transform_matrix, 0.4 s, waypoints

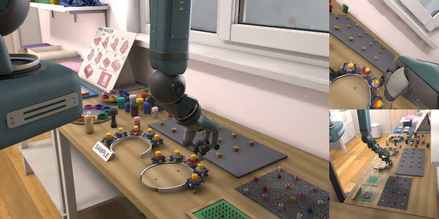R 461 -129 813, 2 5 -100, 91 -41 0, 0, tips 22 44 81, 17 48 125, 6 44 75. Camera -199 -489 1207, 77 55 -34, 58 -82 -1
matrix: 0.411 0.911 0.018 0.461 0.910 -0.412 0.051 -0.129 0.053 -0.005 -0.999 0.813; gripper: 0.000; thumb: 0.022 0.044 0.081; index: 0.017 0.048 0.125; middle: 0.006 0.044 0.075

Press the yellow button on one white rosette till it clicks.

matrix: 0.405 0.914 0.017 0.463 0.913 -0.405 0.047 -0.128 0.050 -0.003 -0.999 0.809; thumb: 0.021 0.044 0.081; index: 0.017 0.049 0.125
